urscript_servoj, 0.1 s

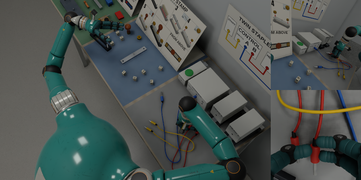R joints 118 65 -79 119 -88 91 147, 455 -152 27, 5 -13 -99, -40 91 -14, 6, tips 0 -14 129, 12 8 131, -12 11 131. L joints 29 63 46 100 -47 79 -112, 463 375 252, 45 -89 -7, -81 -44 39, 126, tips 0 75 145, 12 -74 147, -12 -74 147. Torso joints 338. Base. Camera 16 -400 1310, 26 40 -88, 76 -65 -7
servoj([2.0612, 1.1369, -1.3874, 2.0850, -1.5279, 1.5850, 2.5619]) # right
rq_move(243) # right
set_thumb([0.000, -0.014, 0.129]) # right
set_index([0.012, 0.008, 0.131]) # right
set_middle([-0.012, 0.011, 0.131]) # right
servoj([0.5095, 1.0957, 0.8065, 1.7421, -0.8290, 1.3761, -1.9598]) # left
rq_move(0) # left
set_thumb([0.000, 0.075, 0.145]) # left
set_index([0.012, -0.074, 0.147]) # left
set_middle([-0.012, -0.074, 0.147]) # left
set_torso([0.338])
set_base([0.000, 0.000, 0.0000])

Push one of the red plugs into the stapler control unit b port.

servoj([2.0571, 1.1446, -1.3489, 2.0308, -1.4760, 1.5510, 2.6140]) # right
rq_move(255) # right
set_thumb([0.000, 0.002, 0.119]) # right
set_index([0.012, -0.004, 0.123]) # right
set_middle([-0.012, -0.003, 0.123]) # right
set_base([0.000, 0.000, 0.0001])
